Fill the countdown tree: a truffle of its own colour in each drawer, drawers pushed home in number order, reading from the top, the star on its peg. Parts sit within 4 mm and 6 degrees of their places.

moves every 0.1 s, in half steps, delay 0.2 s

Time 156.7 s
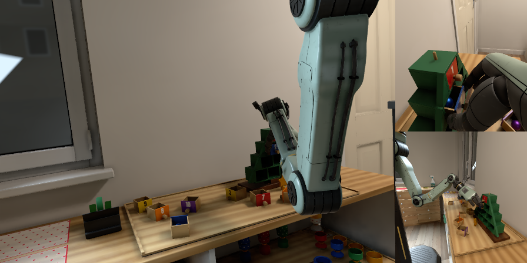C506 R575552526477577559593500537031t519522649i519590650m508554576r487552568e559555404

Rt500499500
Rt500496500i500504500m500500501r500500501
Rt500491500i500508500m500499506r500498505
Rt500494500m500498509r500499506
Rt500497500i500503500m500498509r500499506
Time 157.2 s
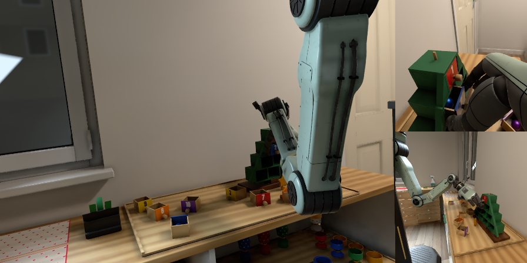C506 R575552526477577559593500537036t519519649i519594650m508554577r487552568e559555404

Rt500501500i500498500m500500507r500499506
Ri501498500r500498505
R501500496m500501503r500498504
R506500487
R507498477
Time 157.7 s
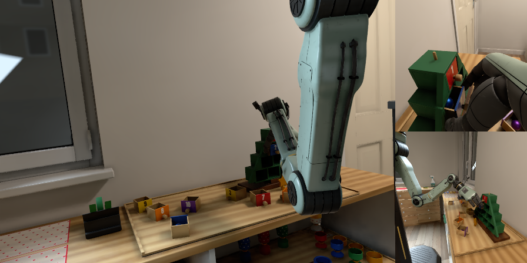C506 R575552526477577559593500537041t519515649i519597650m508553588r487549578e559555404

R503492470500498500500r500500501
R489488468497494500500
R470490470496490499500
R465492485496490499500
R473496506
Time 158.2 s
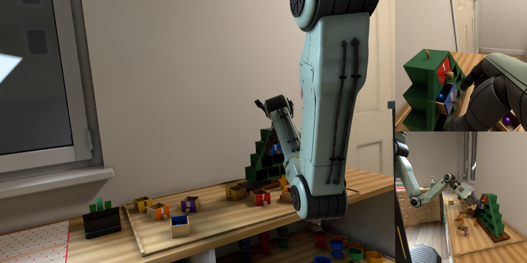C506 R574550519475578558592500539041t519515649i520597650m508553590r487548580e560557400

R485498519
R490500523
R490500523
R491500522
R494500516
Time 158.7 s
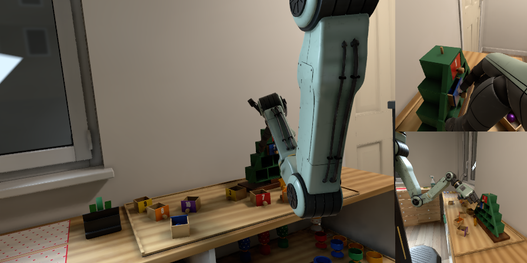C506 R569549521474579556590500543041t519515649i520597650m508553590r487548580e558556402

hold
hold
hold
hold
hold
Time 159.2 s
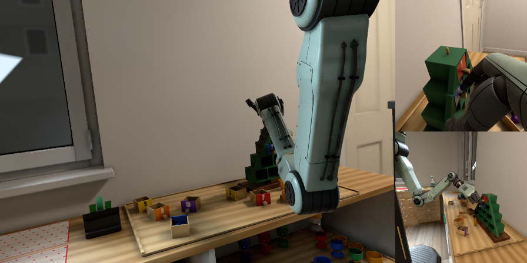C506 R568549524474579556591500542041t519515649i519597650m508553590r487548580e558555405

hold
hold
R505500488500498500500t500498500i500502500
R506500476500496497500t500497500i500504500
R494502468498488487500i500503500
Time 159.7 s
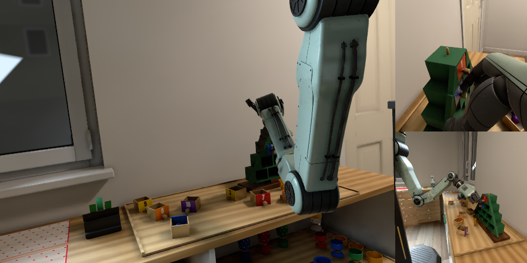C506 R568549524474579556590500543041t519515649i519597650m508553590r487548580e558555405

R480506466495478476500
R463510461491468468500
R450514460490464464500
R444516463490464461500
R445518466488462460500
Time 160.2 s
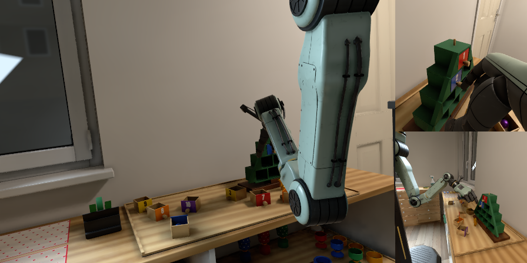C506 R563551514480586547579485560045t519512649i519600650m508553590r487548580e557558397

R446518473488462460500
R448520480488464460500
R450520487488462460500
R451520491488462460500
R454520494488464460500
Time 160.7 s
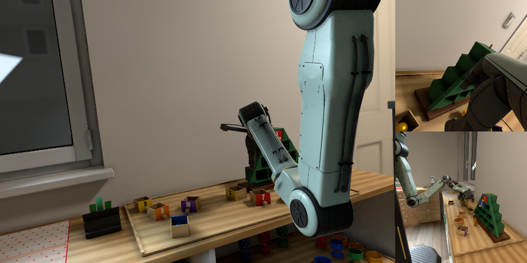C506 R549557505503594534543469585045t519512649i519600650m508553590r487548580e555559389

R455522496488464460500
R455524502488464460500
R456526503488464460500
R456526506488464460500
R458526508490462461500
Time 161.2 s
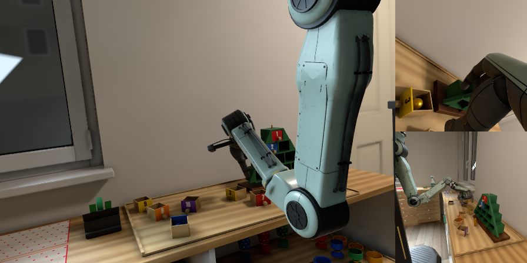C506 R537563505530591529498471596045t519512649i519600650m508553590r487548580e553559388

R458528510490462461500
R461530510488464462500
R468530509490468467500
R475528507493472472500
R486522503495480482500
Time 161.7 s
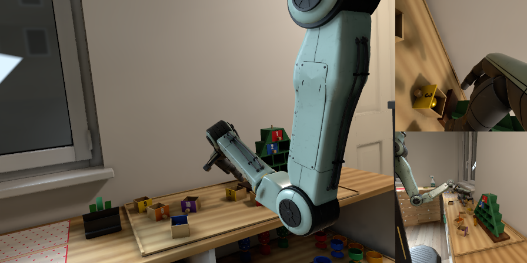C506 R527570507552578534457490590045t519512649i520600650m508553590r487548580e550558391

R493514502497488489500
R497508500498494496500
R500502500500498500500
hold
hold
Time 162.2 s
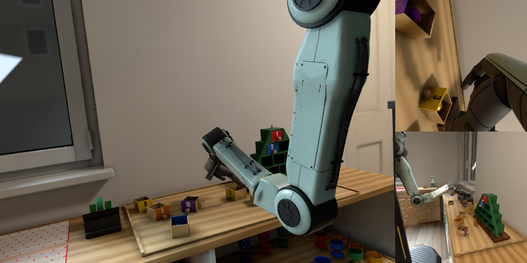C506 R524574508558572539444500583045t519512649i520600650m508553590r487548580e549558391

R500508500
R500518500
R500530500
R500538500
R500536500
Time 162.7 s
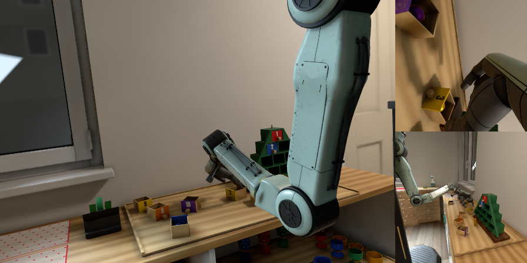C506 R524577508557572539444500583045t519512649i519600650m508553590r487548580e549558391

R499528499
R500520497
R500516500
R500508500
R500502500
